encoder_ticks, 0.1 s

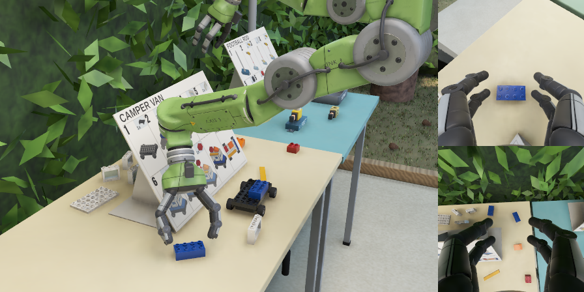R joints -2 20 60 31 155 96 -127, 734 -155 331, 49 9 -87, 18 -98 0, 60, tips 18 -38 146, 18 38 146, -18 38 146, -18 -38 147. L joints 5 -4 57 18 114 121 7, 389 328 57, -46 37 -81, 62 78 0, 77, tips 18 46 146, 18 -47 147, -18 -47 147, -18 47 147. Torso joints 828. Base. Camera -172 959 629, 56 -73 -40, -79 -61 0
2023,2271,2727,2396,3812,3139,606,60,18,-38,146,18,38,146,-18,38,146,-18,-38,147,2107,2007,2695,2251,3351,3422,2131,77,18,46,146,18,-47,147,-18,-47,147,-18,47,147,828,0,0,2048

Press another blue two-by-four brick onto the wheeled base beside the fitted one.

2023,2272,2727,2395,3812,3138,606,60,18,-38,146,18,38,146,-18,38,146,-18,-38,147,2109,2033,2646,2254,3367,3397,2156,77,18,46,146,18,-46,147,-18,-46,147,-18,46,147,828,0,0,2048
